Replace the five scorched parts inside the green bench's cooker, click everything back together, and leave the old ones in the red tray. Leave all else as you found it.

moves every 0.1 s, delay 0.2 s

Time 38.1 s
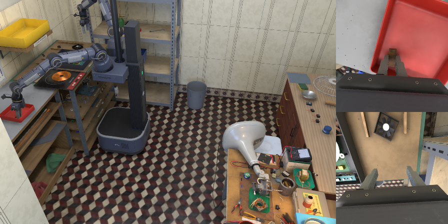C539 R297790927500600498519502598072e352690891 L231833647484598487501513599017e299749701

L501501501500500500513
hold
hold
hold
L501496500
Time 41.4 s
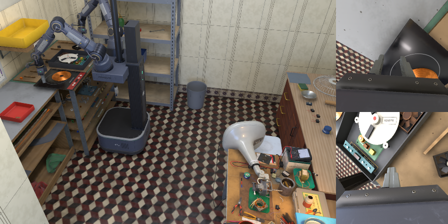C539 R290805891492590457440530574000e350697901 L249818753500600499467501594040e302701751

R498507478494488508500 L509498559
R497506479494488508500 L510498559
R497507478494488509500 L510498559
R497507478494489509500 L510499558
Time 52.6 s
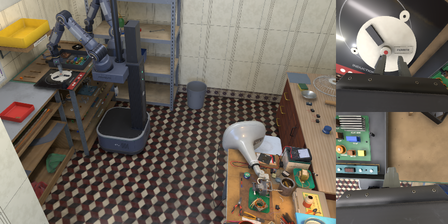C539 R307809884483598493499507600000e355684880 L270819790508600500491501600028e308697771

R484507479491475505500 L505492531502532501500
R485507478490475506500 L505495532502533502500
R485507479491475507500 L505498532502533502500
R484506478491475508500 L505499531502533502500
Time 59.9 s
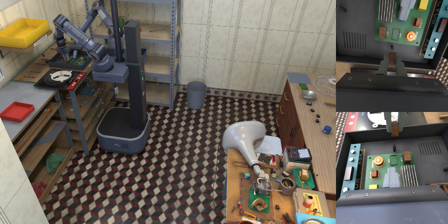C539 R280824852486569429402499519000e337727916 L270813823511599511599490489016e298706762

R502508500 L483483446502489494500
L483487445498485497500
R502507500 L482492443493480500500
R503506500 L481496442489477503500
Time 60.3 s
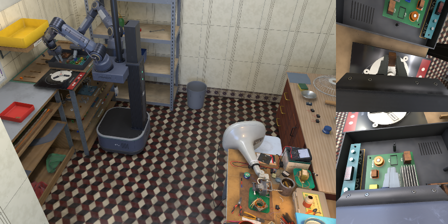C539 R280824852486569429402500519000e337726916 L262805799518597519598481505016e300703746

R503505500 L480499442487474506500
R502503500 L480500441486472508500
L481500441487471508500
R502502499 L481501440488470508500
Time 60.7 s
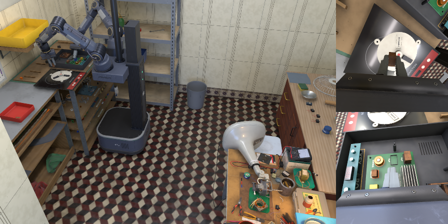C539 R280824852487570430402500519000e337726915 L255804778508599509592489537016e306698742

R502501499 L482501440490470508500
R501500500 L483501442492470507500
R501499500 L484500442494469507500
R501498499 L483501441495468507500
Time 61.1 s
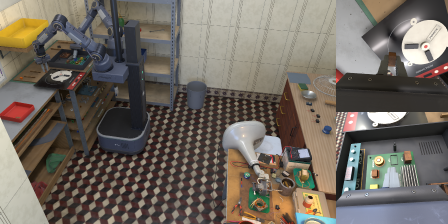C539 R280824852487570430402500519000e337725915 L246804751496600493565508575016e308697741

R501497499 L482500442498469507500
R501497500 L481500445501471506500
R501497500 L479500444504470506500
R501497499 L479501447506471506500
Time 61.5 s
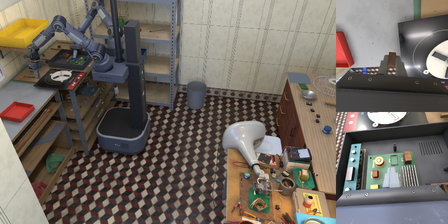C539 R280823852487571430402500519000e337724915 L239805731492599487530515594016e306699737

R501497499 L479504447507471506500
R501497500 L480509448506471506500
R501498500 L481515448505470505500
R501498500 L482520449504471505500
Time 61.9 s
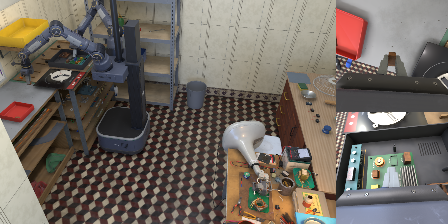C539 R280822852487571431402500519000e338723915 L229806706488599492483506598016e301708729

R501498500 L483524450503471506500
R501498500 L483526449502471506500
R501498500 L484525452502473506500
R501498500 L486525457503475505500
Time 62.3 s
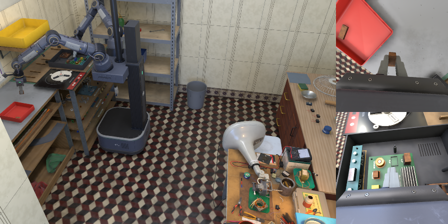C539 R280821852487571431402500519000e338723915 L221816685485598491444499583016e294724721

R501498500 L491526471502483504500
R501498500 L496528487500492502500
L499525497
R501499501 L501522500
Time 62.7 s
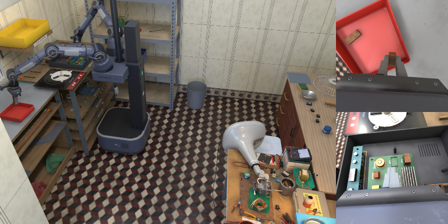C539 R280820851487571431402500519000e338722914 L217826672482598490426493567016e291741715

L501513501500500501500
L501505501
hold
L501502501
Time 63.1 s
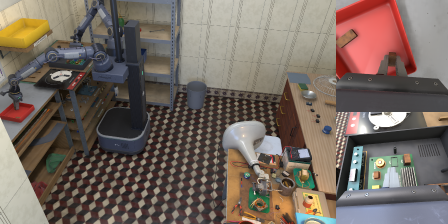C539 R280820852487571430402500519000e338722914 L217833672482598490425493566017e290745714

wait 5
L501502501500500500512
hold
hold
hold
R501499501
